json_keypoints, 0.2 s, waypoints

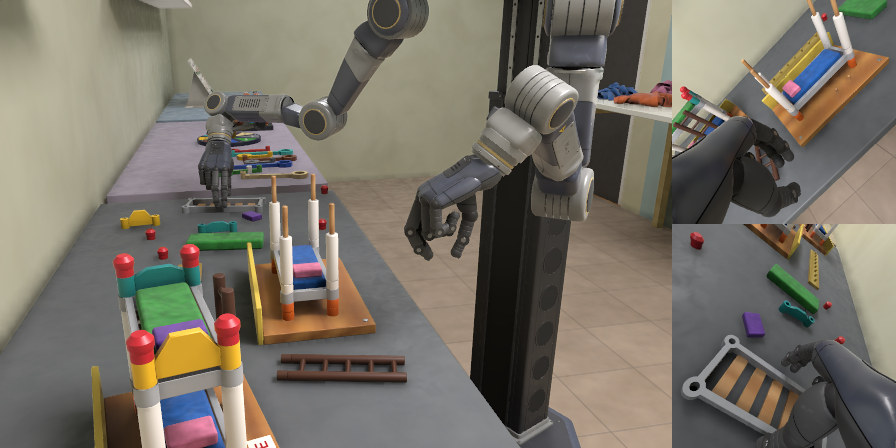R 343 -556 30, 0 0 -100, 57 82 0, 89, tips 15 -5 124, 24 99 125, 6 99 125, -10 40 66, -22 39 60. L 364 218 132, 0 0 -100, -81 59 0, 25, tips 15 -27 124, 23 -67 126, 7 -67 125, -10 -40 66, -21 -39 59. Base. Camera 929 761 426, -55 -78 -32, -82 58 -1
{"right": {"points": [342.6, -556.4, 149.9, 311.9, -600.9, 29.7, 374.4, -511.8, 30.0], "thumb": [15.3, -5.0, 124.0], "index": [23.7, 98.8, 125.4], "middle": [6.2, 99.1, 125.1], "ring": [-10.0, 40.1, 66.0], "little": [-21.5, 38.7, 59.7]}, "left": {"points": [364.5, 217.9, 252.1, 346.0, 231.3, 132.2, 382.3, 204.8, 132.1], "thumb": [14.7, -27.1, 124.5], "index": [23.4, -67.1, 125.7], "middle": [6.7, -67.2, 125.0], "ring": [-10.1, -40.3, 65.9], "little": [-21.2, -39.4, 59.4]}, "base": [0.0, 0.0, 0.000]}

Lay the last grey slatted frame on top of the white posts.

{"right": {"points": [343.5, -556.2, 138.1, 312.7, -600.8, 18.0, 375.3, -511.7, 18.2], "thumb": [15.3, -4.6, 124.4], "index": [23.8, 99.4, 125.5], "middle": [6.3, 98.9, 125.1], "ring": [-10.2, 40.4, 66.5], "little": [-21.8, 38.8, 60.0]}, "left": {"points": [364.6, 218.1, 252.1, 345.9, 231.4, 132.1, 382.5, 204.7, 132.0], "thumb": [14.8, -26.6, 124.5], "index": [23.9, -67.6, 125.8], "ring": [-10.1, -40.3, 65.7], "little": [-20.9, -39.5, 59.4]}, "base": [0.1, 0.0, 0.000]}
